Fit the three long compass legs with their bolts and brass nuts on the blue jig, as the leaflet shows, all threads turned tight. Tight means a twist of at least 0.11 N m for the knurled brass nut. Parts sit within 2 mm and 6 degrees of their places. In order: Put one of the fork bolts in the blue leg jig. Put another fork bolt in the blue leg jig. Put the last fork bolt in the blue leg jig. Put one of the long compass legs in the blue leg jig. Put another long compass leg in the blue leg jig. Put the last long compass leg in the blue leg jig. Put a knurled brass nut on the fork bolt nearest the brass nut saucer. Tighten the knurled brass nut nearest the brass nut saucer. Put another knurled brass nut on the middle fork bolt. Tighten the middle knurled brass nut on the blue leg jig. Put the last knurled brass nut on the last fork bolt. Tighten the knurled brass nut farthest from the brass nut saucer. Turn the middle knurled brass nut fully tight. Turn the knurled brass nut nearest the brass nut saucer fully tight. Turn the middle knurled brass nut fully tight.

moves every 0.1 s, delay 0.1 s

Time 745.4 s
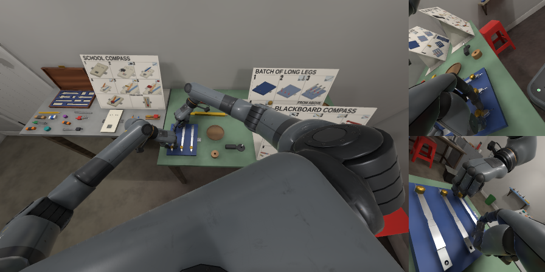C561 R469667360487599492416485448000t535577594i530611620m506540565r487538559e550593318 L460663324500600500401500485004t517469623i525441623m506455564r486457556e402596243 E476561

Ri501497501 L499500500i501496502m500501507r500501505
Ri501496501 L499500500500499500500m500500506r500501505
Ri501496502 L499500500500494500500i500501500r500501505
Ri501496502 L500500501500487500500t500499500
Ri501496502 L500499501500480500500
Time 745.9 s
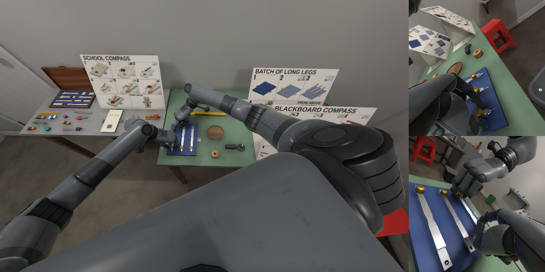C561 R469667359488599492416485448000t535577594i530611620m506540565r487538559e550593318 L459663324500600500402500481011t517473624i525435625m506456574r487459565e402596242 E476561

Ri501495501 L500499501500476500500
Ri501496501 L499500501500478500500
Ri501496501 L499500501500483500500
Ri501496502 L500500501501491500500
Ri501496502 L501500500501497500500
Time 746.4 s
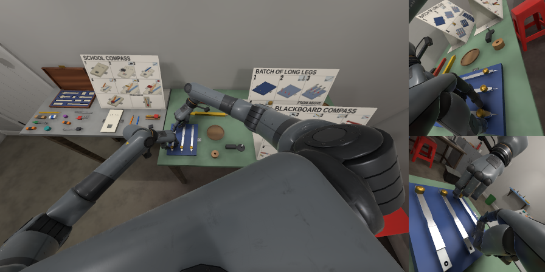C561 R469667360488599492416485448000t535577594i530610620m506540565r487538559e550593318 L459662325500600500416500445010t517472624i525435625m506456574r487459566e403600233 E476561

Ri501496502 L500501500
Ri501496501
Ri501496501 Lt500497500i500503500
Ri501496501 L499501500t500495500i500505500
Ri501496501 Lt500495500i500506500
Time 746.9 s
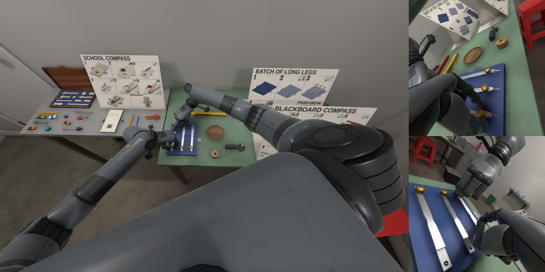C561 R469667360487599492416485448000t535577594i530610620m506540565r487538559e550593318 L459663325500600500417500444009t517471624i525436625m506456574r487459566e403600233 E476561

Ri501496502 L499501500t500495500i500506500
Ri501496502 Lt500495500i500502500
Ri501496502 Lt501490497i499511496m500500499r500500499
Ri501496502 Lt502479492i498522490m500500497r500500497
Ri501496501 L499501500500504500500t504471486i498530484
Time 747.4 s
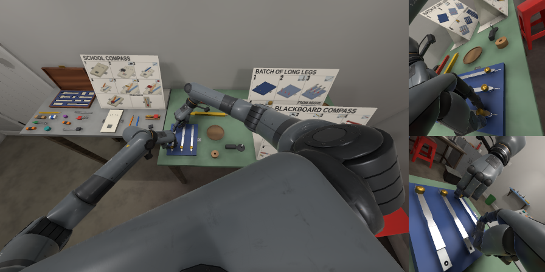C561 R469667360487599492416485448000t535577594i530610621m506540565r487538559e550593318 L459663325500600500417500444000t516465624i525441625m506456573r487459565e403600232 E476561

Ri501496501 L500501501500507500500m500500497r500500497
Ri501496501 L500500501500509500500t506471487i498531484m500500497r500500497
Ri501496501 L500500501500511500500m500500497
Ri501496502 L499500501500511500500m500500497r500500497
Ri501496502 L499500501499509500500
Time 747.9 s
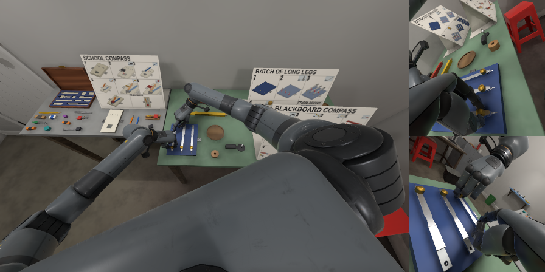C561 R469667360487599492416485448000t535577594i530610620m506540565r487538559e550593318 L459663325500600501410501457000t516465623i524442625m506456569r487459561e402598236 E476561

Ri501496502 Lm500500497r500499497
Ri501495501 L499500501500502500500
Ri501496501 Lm500500497r500499498
Ri501495501
Ri501496502
Ri501496502 L500501500500502501500m500499499r500499499
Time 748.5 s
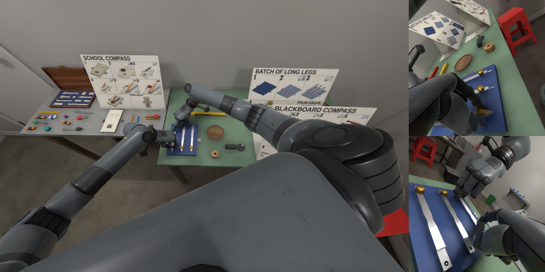C561 R469667360487599492416485448000t535577594i530610620m506540565r487538559e550593318 L459663325501600500407501463000t516465623i524442625m506456564r487458557e402597238 E476561

Ri501496502 L500501500500504501500
Ri501495501 L499500500500506500500
Ri501495501 L499500501500507500500
Ri501496501 L499501501500506500500
Ri501495502 L499501500499505500500
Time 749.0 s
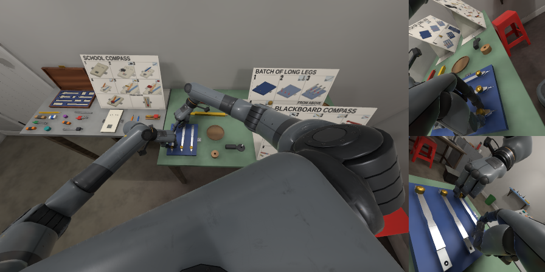C561 R469667359487599492416485448000t535577594i530610620m506540565r487538559e550593318 L459663325500600501404500471000t516465623i524442625m506455563r486457556e402596240 E476561

Ri501495502
Ri501495502 L499501500500502501500
Ri501496502
Ri501496502
Ri501496502
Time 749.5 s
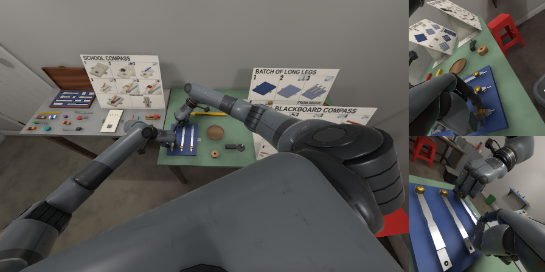C561 R469667360487599492416485448000t535577594i530610621m506540565r487538559e550593318 L459663325500600501403500475000t516465623i524442625m506455563r486457556e402596241 E476561

Ri501495502 L499500501500502500500
Ri501496501 L499500500500504500500
Ri501496501 L499501500499506500500
Ri501496501 L499501501499507500500
Ri501496501 L500500501500506500500
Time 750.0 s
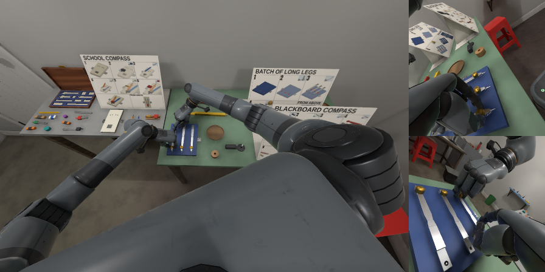C561 R469667360487599492416485448000t535577594i530610621m506540565r487538559e550593318 L459663325500600500402500482000t516465623i525442625m506455563r486457556e402595243 E476561

Ri501496502 L500500500500505500500
Ri501496502 L499500500500504500500
Ri501495502
Ri501495501
Ri501496501
Ri501496501
